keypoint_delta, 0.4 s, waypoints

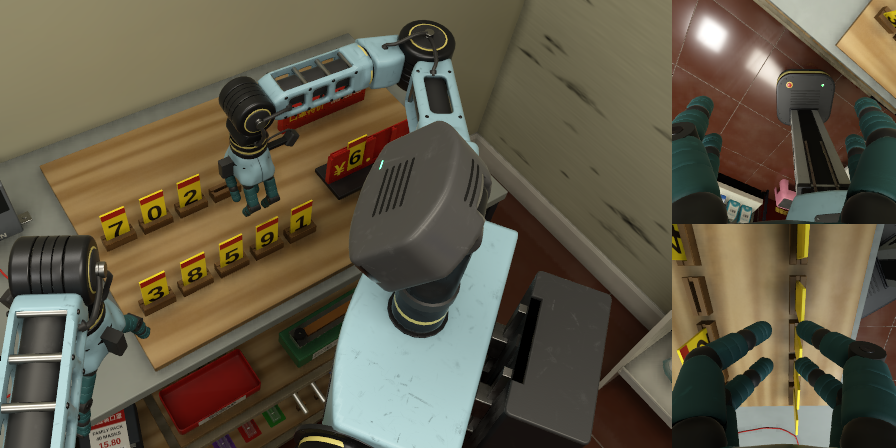R -64 954 750, 1 100 0, 57 -1 -82, 19, tips 19 -17 130, 19 18 131, -19 18 131, -19 -18 131. L -210 782 344, 0 100 0, 35 0 94, 112, tips 19 66 131, 19 -66 131, -19 -66 131, -19 66 131. Base. Camera 1115, 7 80 59, 100 -9 0

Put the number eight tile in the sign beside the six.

R416510417495500502500500494t500500500i500500500m500501500r500500500 L500500499500500501500500501 B500500500
